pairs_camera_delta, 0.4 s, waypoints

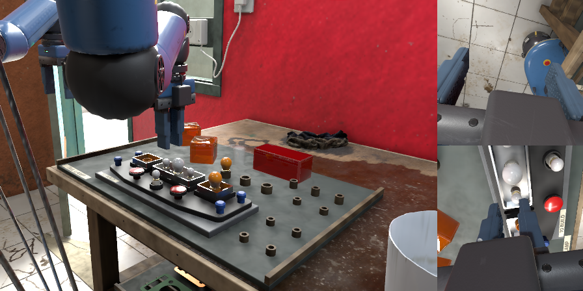R -97 -10 738, -3 95 31, -67 21 -71, 22. L -433 -147 1005, -3 95 30, 79 21 -58, 94. Base. Camera 320, 3 -95 -30

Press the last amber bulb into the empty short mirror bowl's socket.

R: position x=+111 y=+4 z=+47 rotation rx=-0.2 ry=-8.5 rz=-2.9 grip=+17 | L: position x=+0 y=+0 z=+0 | base forward=+0 left=+0 turn_left=+0.0
